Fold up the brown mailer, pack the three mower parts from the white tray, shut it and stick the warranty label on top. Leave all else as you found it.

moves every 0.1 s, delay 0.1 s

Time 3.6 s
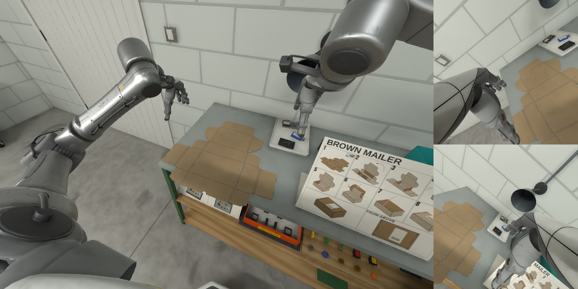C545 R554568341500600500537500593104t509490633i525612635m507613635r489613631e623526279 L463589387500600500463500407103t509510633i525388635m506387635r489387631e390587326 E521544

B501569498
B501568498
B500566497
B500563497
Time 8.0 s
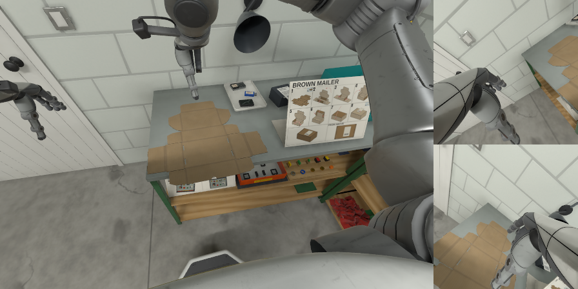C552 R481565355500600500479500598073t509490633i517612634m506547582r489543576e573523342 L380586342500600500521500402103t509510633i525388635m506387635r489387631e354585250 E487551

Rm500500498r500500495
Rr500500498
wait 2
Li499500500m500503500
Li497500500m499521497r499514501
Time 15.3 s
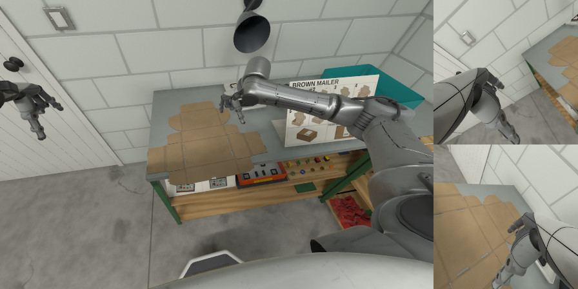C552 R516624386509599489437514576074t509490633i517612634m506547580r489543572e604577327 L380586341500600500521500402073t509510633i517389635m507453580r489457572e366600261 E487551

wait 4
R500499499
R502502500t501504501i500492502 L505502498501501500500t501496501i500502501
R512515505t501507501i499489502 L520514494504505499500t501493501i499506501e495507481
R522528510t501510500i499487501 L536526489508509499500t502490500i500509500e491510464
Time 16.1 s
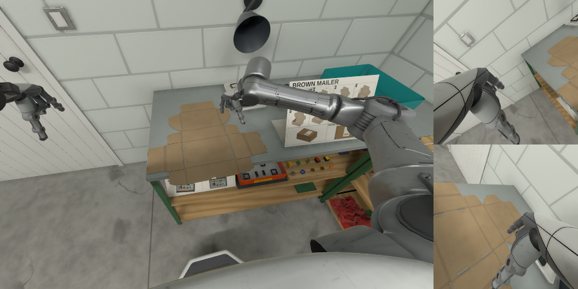C552 R518626387509599489437514576066t509494634i517605635m506547580r489543572e605578326 L383589341501600502518502402067t509506634i517392636m507453580r489457572e365602257 E487551

R526533512t502510500i500489499 L544532487509511499500t502490500i500510500e500521463
R526534512501500500500t501510500i500490496 L545533487509512498500t502490500i500509500
R526535513t502510497i500490493 L545534488509512497500t502490496i500509496
R526534513t502510493i500490490 L544534488509512497500t503490493i500510493
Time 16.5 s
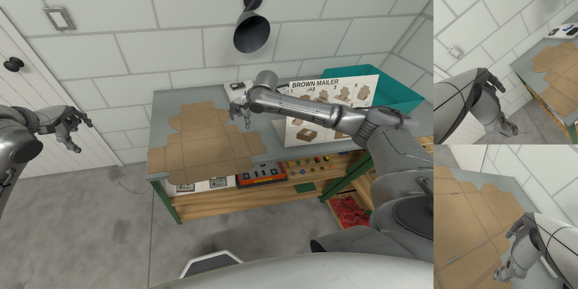C552 R530643393509599489437514576042t512509632i516587630m506547580r489543572e608583322 L404605336505598517500517401043t512490632i517408633m507453580r489457572e368613243 E487551

R525533512t503510490i500496495 L544533488510512498500t503490490i500510490
R523530510t502507493i500497496 L544533487510512498500t501496495i499504495
R514517506t501504496i500498498 L543533487509512498500t501497496i500504495
R505505501t500502498 L542534488509512498500t501498497i500503497
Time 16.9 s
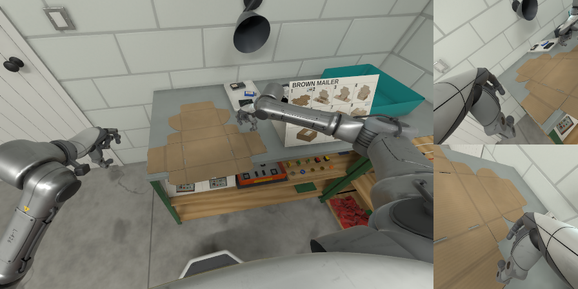C552 R538654397509599489437514576030t514518624i516582624m506547580r489543572e609587319 L423619331511595529483530406032t514483624i516417625m507453580r489457572e379627229 E487551

Ri500499499 L542534488509511498500
Rt500500502 L542533488509511498500t500498499
Rt500503502i501494499m500500498r500500498 L543533488509512498500t500497503i501505499m500500499r500500499
Rt500501499i500500501m501500500r500500499 L543534488509512497500t500500501i500501500m500500501
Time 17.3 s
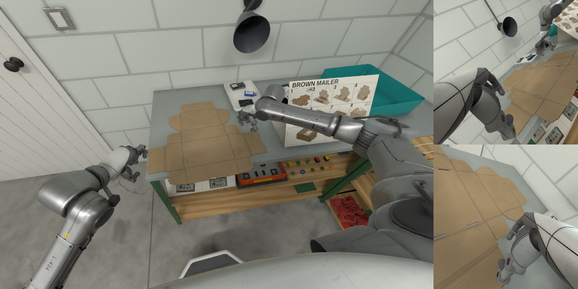C552 R538653397509599489437514576027t514520625i517579623m506547579r489543570e609587319 L442634327519590539469543415027t514480624i517421623m507453580r489457571e392635215 E487551

Rt500502499i500499500m501500500 L542534488509512497500t500499500i500501500m500500501
Rt500500498i499503500m500500501r500500501 L542534488510512498500i499497501
Ri500502500 L542534489510512498500t500500499r500500501
L537531490508510498500i500499500
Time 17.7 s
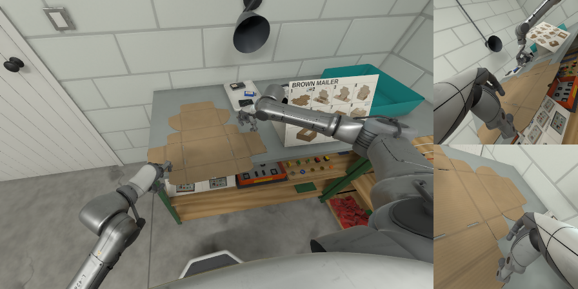C552 R538653397509599489437514576028t515520622i516581623m507547580r489543571e609587320 L458646323528584546458554427028t515480623i516418624m507453581r489457571e401638204 E487551

L521519493504506498500m500500499
L507506497
R499499499 L500500499500501500500
hold
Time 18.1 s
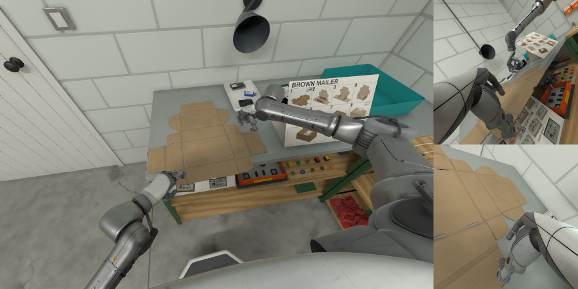C552 R538653397509599489437514576028t515520622i517582624m507547580r489543571e609587320 L464651321531582548455557432028t515480622i517419623m507453580r489457572e402639202 E487551

hold
hold
L499499499
L498499499
hold
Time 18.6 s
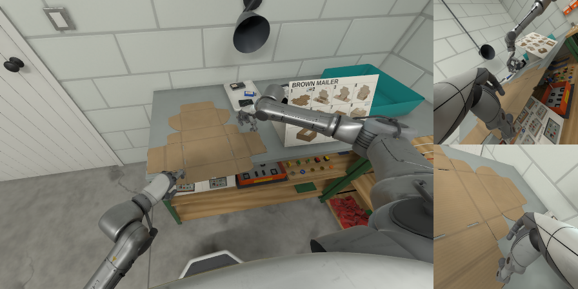C552 R537653397509599489437514576028t515520622i517582624m507547580r489543571e609587320 L464651321531582548454557432028t515480622i517419623m507453580r489457572e401638202 E487551

hold
R500500499 L500499499
R500507500
R501514501
R501518501
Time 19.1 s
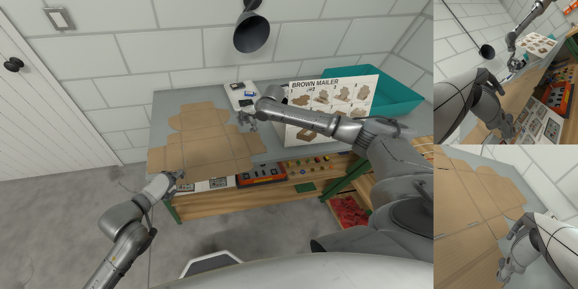C552 R538657398509599489437514576028t515520622i517582624m507547580r489543571e608589320 L464651321531582548454557432028t515480622i517419623m507453580r489457572e401638202 E487551

R502518501
R501518500500501500500
R501517500
R501510500
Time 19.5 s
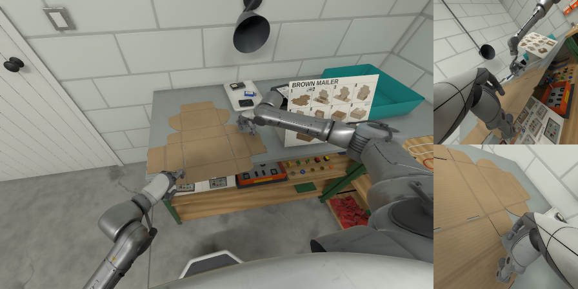C552 R538664398509599489438514577028t515520622i517582624m507547580r489543571e606592319 L464651321531582548454557432028t515480622i517419623m507453580r489457572e401638202 E487551

R500503499501500500500
hold
hold
R492501497i499502501
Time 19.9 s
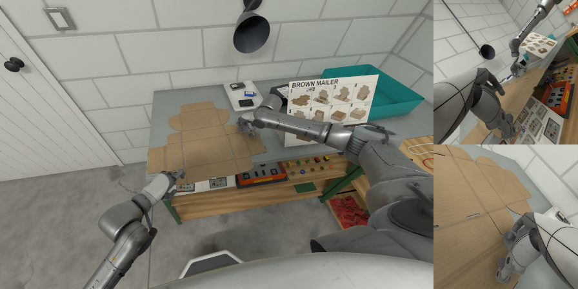C552 R538665399508599490437513577027t515520622i517580623m507547580r489543571e606593319 L464651322531582548454557432028t515480622i517419623m507453580r489457572e401638203 E487551

R483501495
R476500493i499503502
R474500493i499504502
R473501492
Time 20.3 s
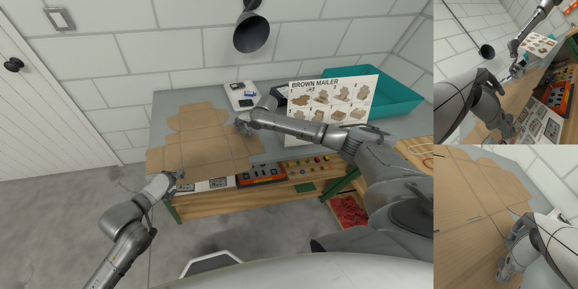C552 R531665397508599490438513577027t515520622i517580623m507547580r489543571e601595320 L464651322531582548454557432028t515480622i517419623m507453580r489457572e401638203 E487551

R474498493500499500500i499504502
R480486493500495500500i499505502
R485475492500491501500i499504501
R482478488501487502500i500500499
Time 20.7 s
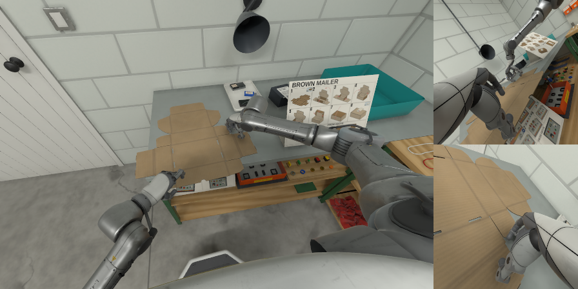C552 R522662395509599490434513574029t515520622i516584625m507547580r489543571e599594322 L464651321531582548454557432028t515480622i517419623m507453580r489457572e402638202 E487551

R476489483501484502500i501498499
R473496481500482503500
R472497482501481503500i500498499
R472498482501481503500
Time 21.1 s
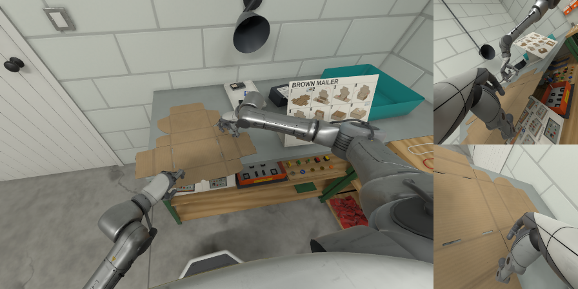C552 R512657389507600494418509556029t515520622i517583624m507547580r489543571e597593324 L464651321531582548454557432028t515480622i517419623m507453580r489457572e401638202 E487551

R472498481501481503500
R473498481501482503500
R473498481501482503500
R473498481501482503500
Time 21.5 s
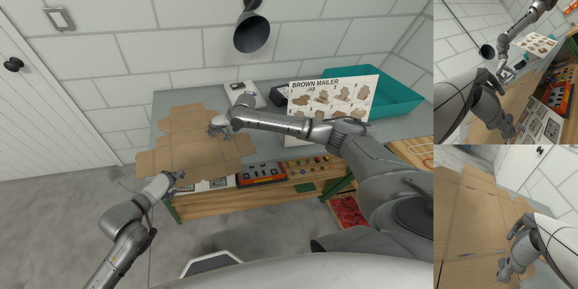C552 R498657380504600498404504528028t515520622i516582623m507547580r489543571e593593327 L464651321531582548454557432028t515480622i517419623m507453580r489457572e401638202 E487551

R473497482501482502500
R473497482501482502500
R475498483501483503500
R484498489500489502500e488496506
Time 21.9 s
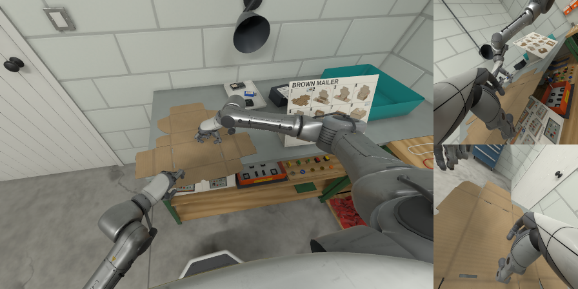C552 R488656374501600500400501505028t515520622i516582623m507547580r489543571e586592330 L464651321531582548454557432028t515480622i517419623m507453580r489457572e402638202 E487551

R495499495
hold
hold
R501507499500499500500
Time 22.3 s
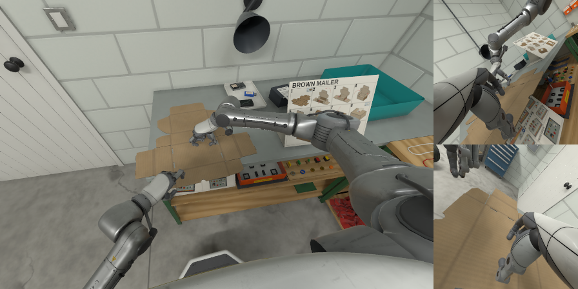C552 R485656372500600500400500498028t515520622i516582623m507547580r489543571e584591331 L464651321531582548454557432028t515480622i517419623m507453580r489457572e402638202 E487551

R502515499
R503519498500499500500
R503519498500499500500
R503519498500498500500
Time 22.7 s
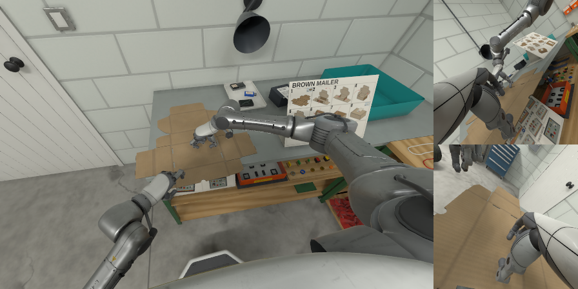C552 R486663372500600500400500497028t515520622i516582623m507547580r489543571e583595330 L464651321531582548454557432028t515480622i517419623m507453580r489457572e402638202 E487551

R502517499
R502513499500499500500
R502513499i500500502
Rt500500502
